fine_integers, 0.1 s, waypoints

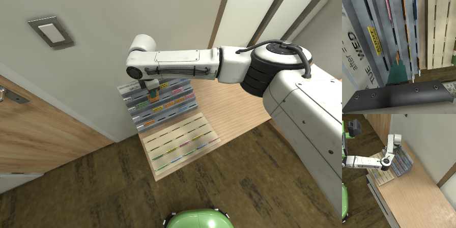R 861 252 143, 0 0 -100, -93 -37 0, 1. Base. Head -4 62. Camera 507 190 595, 47 -4 -88, -8 -100 0
86116,25210,14308,25977,-17654,-41,94,0,0,0,-759,10812

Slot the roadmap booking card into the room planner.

86233,25189,11237,25992,-17697,-16,0,-52,40,-1,-922,10768
